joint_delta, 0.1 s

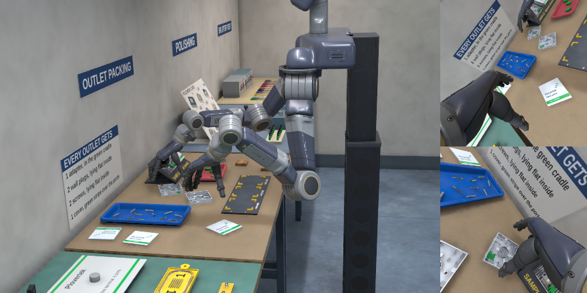R joints 17 46 -62 69 30 -58 16, 601 -29 67, 1 0 -100, 91 42 0, 96, tips 15 -12 123, 23 106 124, 6 106 125, -10 40 66, -21 39 60. L joints 87 23 -43 114 54 -107 -46, 354 360 165, 0 0 -100, -87 50 0, 96, tips 15 12 123, 21 -106 124, 4 -106 125, -13 -107 122, -28 -104 102. Torso joints 631. Base. Camera -10 1887 756, 20 -94 -28, -98 -19 -4

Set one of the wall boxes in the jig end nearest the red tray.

R518489496520497491494500t500500500m500500500r500500500l500500501 L499501500499500501500500 B500500500
